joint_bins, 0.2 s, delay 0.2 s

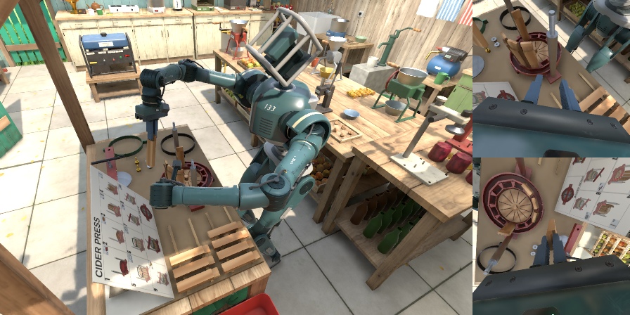R joints 106 19 -86 72 -82 90 -68, 559 -53 308, 18 15 -97, 82 53 23, 9. L joints 88 37 -86 61 -46 98 -111, 507 170 209, -41 -61 -68, -70 69 -19, 35. Torso joints 378. Base. Camera 621 760 846, -36 -68 -64, -90 43 5

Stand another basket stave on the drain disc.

120 134 123 143 128 123 199 0 125 149 120 171 91 117 107 81 128 128 128 128
